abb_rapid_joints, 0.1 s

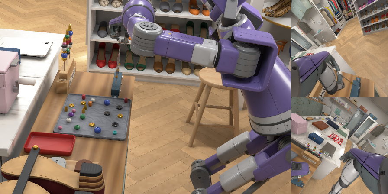R joints 150 58 -68 87 -96 104 -152, 517 -324 421, 0 0 -100, 100 0 0, 96, tips 15 -12 123, 21 106 124, 4 106 125, -13 107 122. L joints 127 2 -86 87 67 -67 48, 511 -198 167, 2 -2 -100, -73 68 -3, 4, tips 18 -32 107, 18 -59 108, 6 -44 65, -10 -42 57. Torso joints 344. Base. Camera 343 1640 879, 2 -89 -46, -99 -7 9
T_ROB_R: MoveAbsJ [150.2,58.0,-68.4,87.1,-95.7,103.6,-152.4], vmax, fine, tool0;
T_ROB_R: g_MoveTo 96.0;
T_ROB_R: Set_thumb [15.0,-12.0,123.1];
T_ROB_R: Set_index [21.1,105.6,124.2];
T_ROB_R: Set_middle [3.9,106.3,125.3];
T_ROB_R: Set_ring [-12.5,106.7,121.6];
T_ROB_L: MoveAbsJ [126.7,1.7,-85.8,87.3,66.8,-66.6,47.9], vmax, fine, tool0;
T_ROB_L: g_MoveTo 4.2;
T_ROB_L: Set_thumb [18.1,-32.5,106.5];
T_ROB_L: Set_index [18.3,-59.1,108.4];
T_ROB_L: Set_middle [6.3,-44.3,64.8];
T_ROB_L: Set_ring [-10.3,-42.4,57.1];
Set_torso [344.1];
Set_base [0.0,0.0,0.0];

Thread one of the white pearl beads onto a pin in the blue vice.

T_ROB_L: MoveAbsJ [126.4,1.7,-86.0,87.4,66.5,-66.4,48.0], vmax, fine, tool0;
T_ROB_L: g_MoveTo 0.0;
T_ROB_L: Set_thumb [18.3,-35.1,105.1];
T_ROB_L: Set_index [19.2,-54.3,105.7];
T_ROB_L: Set_middle [6.3,-44.4,64.8];
T_ROB_L: Set_ring [-10.2,-42.0,57.3];
Set_base [0.0,0.2,0.0];
